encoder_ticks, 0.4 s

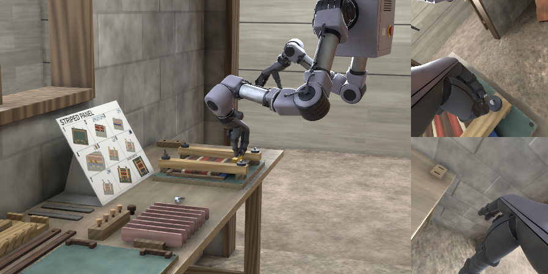R joints 6 20 122 17 -90 10, 480 -340 237, 0 0 -100, 100 0 0, 96, tips 15 -12 123, 26 105 124, 5 106 125, -16 106 122, -40 102 103. L joints -10 41 113 78 -94 -81, 315 332 112, 0 0 -100, 18 98 0, 10, tips 15 -31 125, 21 -56 126, 5 -56 126, -12 -42 56, -28 -40 51. Torso joints 582. Base. Camera -558 2257 597, 45 -87 -20, -89 -46 1
2117,2275,3438,2241,1028,2167,96,15,-12,123,26,105,124,5,106,125,-16,106,122,-40,102,103,1940,2513,3336,2934,983,1125,10,15,-31,125,21,-56,126,5,-56,126,-12,-42,56,-28,-40,51,582,0,0,2048

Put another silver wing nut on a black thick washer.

2116,2275,3439,2241,1028,2167,96,15,-12,123,26,105,124,5,106,125,-16,106,122,-40,102,103,1917,2511,3336,2926,1000,1111,0,16,-44,122,21,-50,124,5,-49,123,-12,-43,56,-28,-40,51,582,0,0,2048
